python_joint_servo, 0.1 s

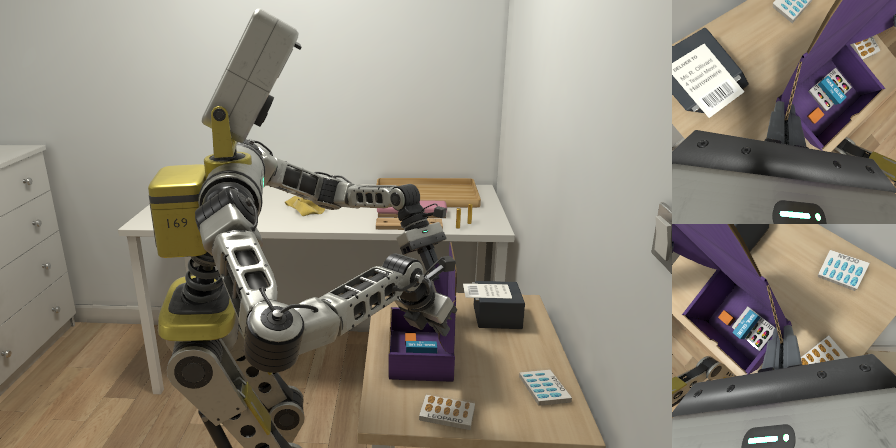R joints 33 66 -42 116 68 -57 2, 464 -242 907, 47 36 -80, 62 -78 1, 2. L joints 57 27 -61 94 65 -66 -7, 515 8 906, 28 -52 -80, -88 -47 0, 2. Torso joints 412. Base. Camera 176 -1287 1543, 7 93 -35, 100 -9 -3
right.servo_j([0.584, 1.158, -0.728, 2.030, 1.188, -0.998, 0.038])
right.gripper.move(0.002)
left.servo_j([0.988, 0.471, -1.073, 1.634, 1.127, -1.149, -0.117])
left.gripper.move(0.002)
torso.move(0.412)
base.move(0.000, 0.000, 0.000)

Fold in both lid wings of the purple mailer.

right.servo_j([0.551, 1.110, -0.735, 2.154, 0.884, -1.101, 0.482])
right.gripper.move(0.000)
left.servo_j([0.947, 0.452, -1.098, 1.765, 0.855, -1.202, 0.301])
left.gripper.move(0.000)
